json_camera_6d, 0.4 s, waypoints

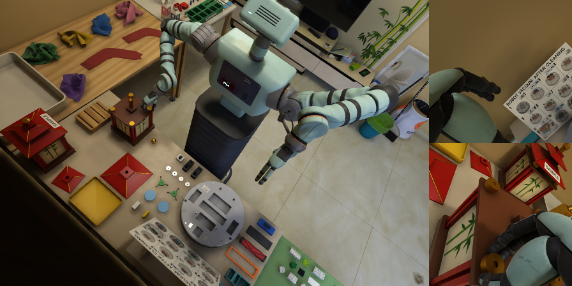R -346 -184 1345, -22 48 85, -88 27 -38, 21, tips 12 21 104, 20 54 105, 5 55 106. L 164 82 797, -23 49 84, 59 -62 52, 81, tips 13 10 103, 18 -89 104, 3 -90 105. Base. Camera 1320, 22 -48 -85
{"right": {"position": [-0.346, -0.184, 1.345], "rotation": [0.418, 0.832, -0.366, -0.882, 0.274, -0.384], "gripper": 0.021, "thumb": [0.012, 0.021, 0.104], "index": [0.020, 0.054, 0.105], "middle": [0.005, 0.055, 0.106]}, "left": {"position": [0.164, 0.082, 0.797], "rotation": [-0.778, -0.611, 0.145, 0.586, -0.624, 0.517], "gripper": 0.081, "thumb": [0.013, 0.010, 0.103], "index": [0.018, -0.089, 0.104], "middle": [0.003, -0.090, 0.105]}, "base": [0.000, 0.000, 0.000]}

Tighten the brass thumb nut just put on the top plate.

{"right": {"position": [-0.346, -0.183, 1.344], "rotation": [0.832, 0.546, -0.103, -0.512, 0.682, -0.522], "gripper": 0.032, "thumb": [0.013, 0.015, 0.104], "index": [0.020, 0.061, 0.106], "middle": [0.005, 0.063, 0.106]}, "left": {"position": [0.163, 0.082, 0.797], "rotation": [-0.774, -0.615, 0.148, 0.593, -0.624, 0.508], "gripper": 0.081, "thumb": [0.013, 0.010, 0.103], "index": [0.018, -0.089, 0.104], "middle": [0.003, -0.090, 0.105]}, "base": [0.000, 0.001, 0.000]}
